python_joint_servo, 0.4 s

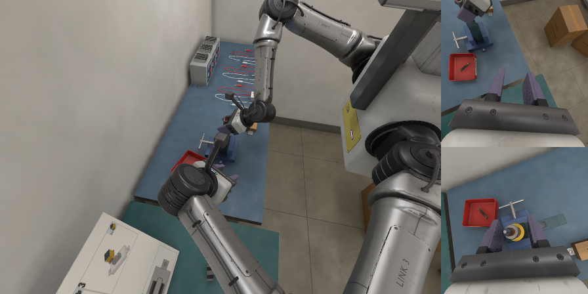R joints 112 0 -132 116 48 -72 -43, 490 8 166, 74 -5 -67, -7 -100 1, 46. L joints 84 72 -83 109 136 -82 100, 411 294 279, -31 -68 -67, -91 41 0, 36. Torso joints 338. Base. Camera 361 558 735, 16 -61 -78, -96 -29 3
right.servo_j([1.950, -0.006, -2.304, 2.031, 0.831, -1.262, -0.753])
right.gripper.move(0.046)
left.servo_j([1.467, 1.258, -1.449, 1.901, 2.373, -1.433, 1.737])
left.gripper.move(0.036)
torso.move(0.338)
base.move(0.000, 0.000, 0.000)

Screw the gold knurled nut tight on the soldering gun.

right.servo_j([1.995, 0.228, -2.439, 2.086, 0.172, -0.580, -1.076])
left.servo_j([1.468, 1.258, -1.449, 1.899, 2.373, -1.434, 1.736])
